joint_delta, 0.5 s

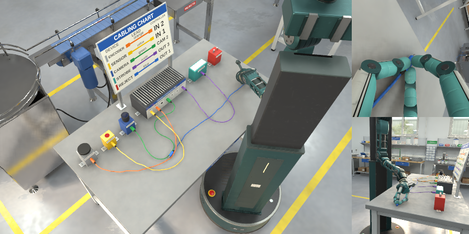R joints -25 -11 85 -13 -30 114, 441 40 18, 65 -48 -59, -29 -87 40, 5, tips 0 -9 149, 9 5 153, -11 7 151. Torso joints 814. Base. Camera -817 329 1311, 57 8 -82, 13 -99 0

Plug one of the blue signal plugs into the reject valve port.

R623542514715444207511t500523484i500499500m533481472 B500500500
